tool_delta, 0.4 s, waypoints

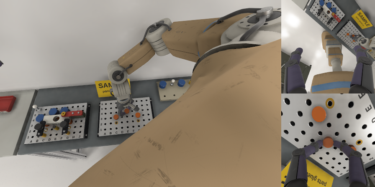R -77 683 281, 0 100 0, -63 0 -78, 23, tips 0 -20 145, 0 19 146. L -342 195 129, 0 100 0, 66 0 75, 126, tips 0 75 146, 0 -74 147. Base. Head -49 60. Camera 722, 0 87 50, 100 0 0

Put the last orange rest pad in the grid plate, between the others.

R500500500500500500514t500491500i500509500 L500500500500500500500
